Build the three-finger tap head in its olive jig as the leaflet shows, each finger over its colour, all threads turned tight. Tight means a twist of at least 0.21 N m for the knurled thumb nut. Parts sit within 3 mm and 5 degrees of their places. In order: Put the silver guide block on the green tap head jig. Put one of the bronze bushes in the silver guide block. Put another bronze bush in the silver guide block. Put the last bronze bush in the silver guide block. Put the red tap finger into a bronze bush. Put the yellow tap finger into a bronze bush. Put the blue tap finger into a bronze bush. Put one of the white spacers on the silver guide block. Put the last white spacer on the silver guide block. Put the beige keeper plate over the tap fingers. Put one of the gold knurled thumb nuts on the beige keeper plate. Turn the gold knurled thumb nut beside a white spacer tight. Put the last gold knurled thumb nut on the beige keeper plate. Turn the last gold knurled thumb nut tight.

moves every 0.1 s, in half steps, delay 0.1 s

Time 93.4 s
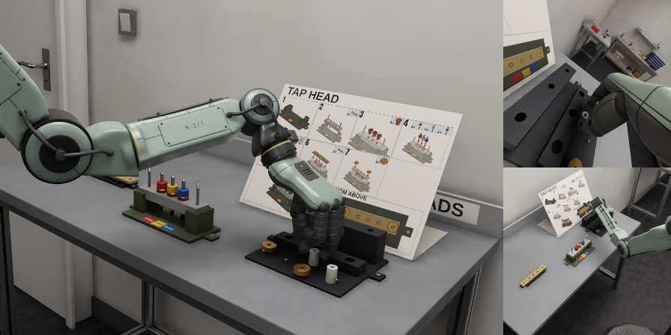C517 R534604470505600496579494439008t520536649i521575651m508552590r487548579e428558450

Rt500506500i501493500
Rt500504498i500495498
Rt501511496i501488496m500500497r500500498
Rt502518494i503482493m500499496r500500496
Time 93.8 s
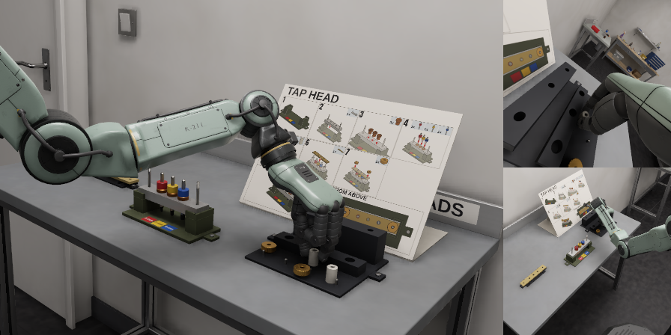C517 R534604470505600496579494439004t519538649i521571651m508552590r487548579e428558450

Rt502520493i503482493
Rt503521494i503481493m500500496r500500496
Rm500500496r500500497
Rm500500496r500500497
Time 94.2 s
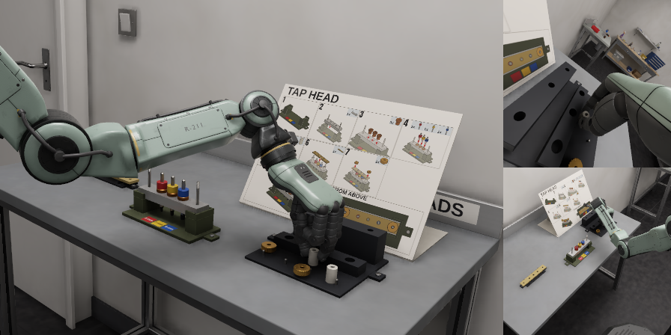C517 R534604470505600496579494439002t518540649i521570650m508552584r487548574e428558450

Rm500500496r500501497
R498498501
R497486503500496500500m500500496r500501497
R493472504500492500500
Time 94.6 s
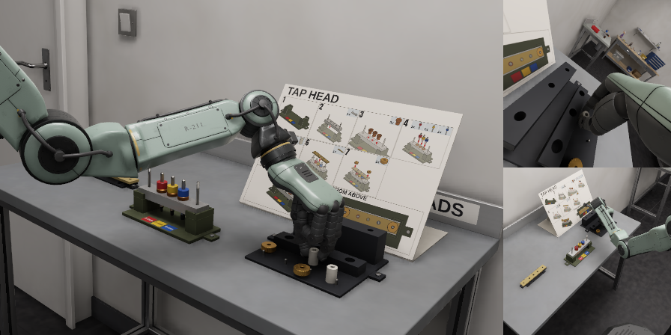C517 R534604470505600496579494439002t518540649i521570650m508552580r487549571e428558450

R481464511500482500500t504520493m500501497r500501498
R466460518500472500500
R454458523500468500500t505520493m500502499r500502499
R449460527500466500500
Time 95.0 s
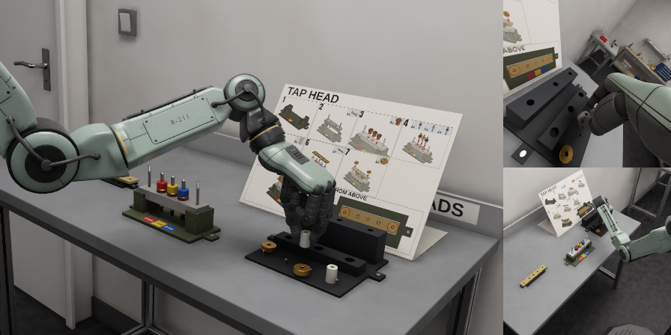C517 R528595473506600497588494452003t518540649i521570650m508553577r487550568e423561448

R449464529501466502500
R447466531500466503500
R446468529500466503500
R443470529501464502500
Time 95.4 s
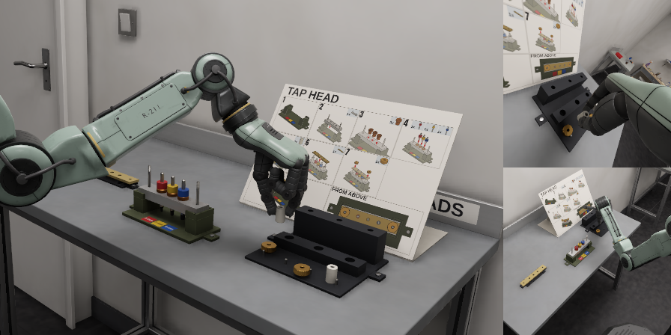C517 R518588479506600498596494473003t519540649i521570650m508554576r487552568e415566445

R445470530501464502500
R445472530500466503500
R445474530501466502500
R443478532501466502500
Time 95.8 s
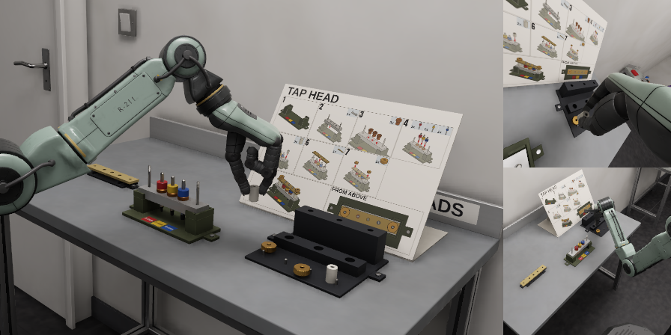C517 R504581486506600500600494503003t519540649i521570650m508554576r487552568e408569443

R443480532500466503500
R445480530500464503500
R446482529501464502500
R449488529501466502500
